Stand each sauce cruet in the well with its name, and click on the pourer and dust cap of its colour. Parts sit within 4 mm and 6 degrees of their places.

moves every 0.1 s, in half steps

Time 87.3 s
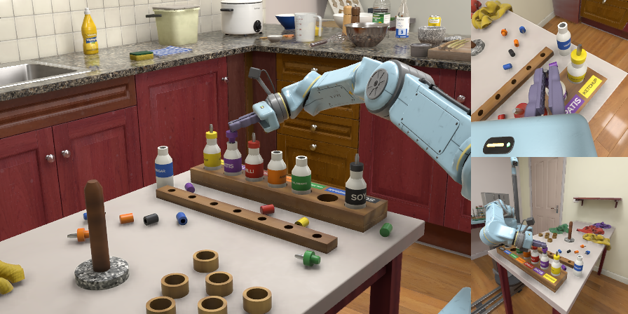C519 R493595579406531483482501598006e571564514

R500534500
R501538498
R501536498
hold
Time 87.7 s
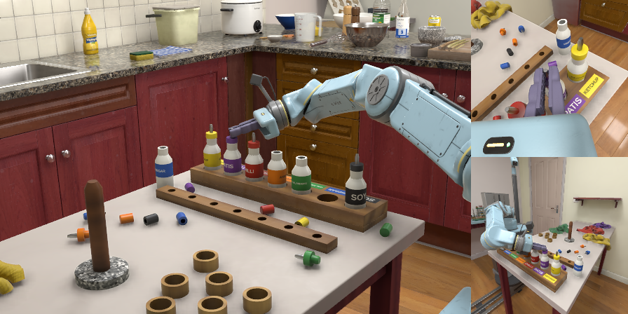C519 R493598579405528483483500598006e572567514

R499524502
R497508501
R500506500
hold
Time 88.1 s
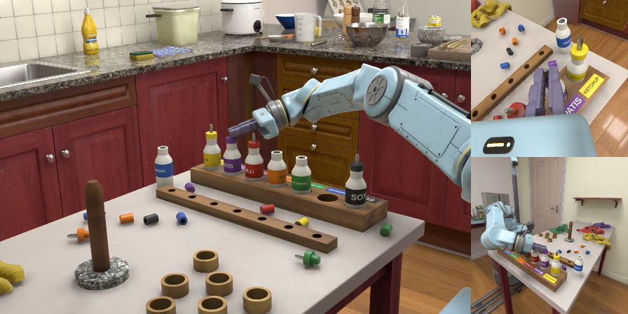C519 R493598579406530483483501598006e571566514

hold
R500506500
R500500500500500500500
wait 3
R500500500500500500513
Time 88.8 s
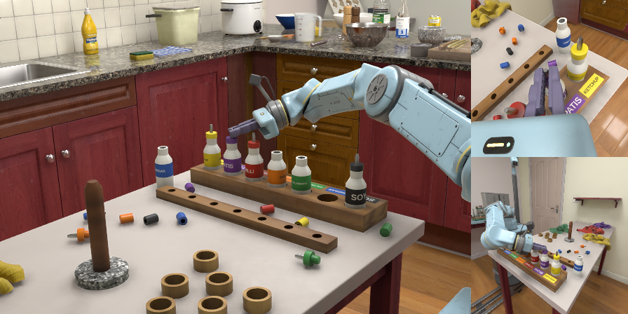C519 R493598579406530483483501598006e571566514

hold
hold
hold
hold
